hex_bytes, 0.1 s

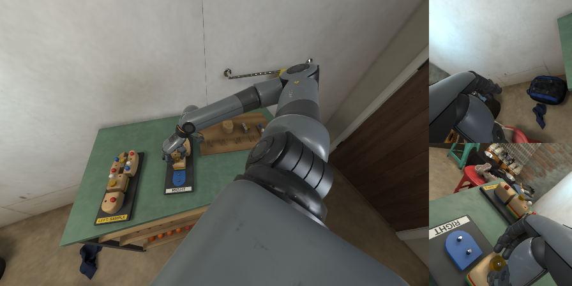R -170 542 360, 1 100 0, -90 1 -44, 29, tips 17 24 123, 26 70 125, 6 69 125, -13 40 66. L -559 273 -204, 0 100 0, 79 0 -61, 96, tips 17 13 122, 29 -106 123, 6 -107 125, -18 -107 121. Base. Head -52 50. Camera 629, 0 77 64, 100 0 0

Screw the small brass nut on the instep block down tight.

800800800800800800C4A8058438007EC7B38008007B4800800800800800800800800800800000800800800800800800800800800800800800800800800800800
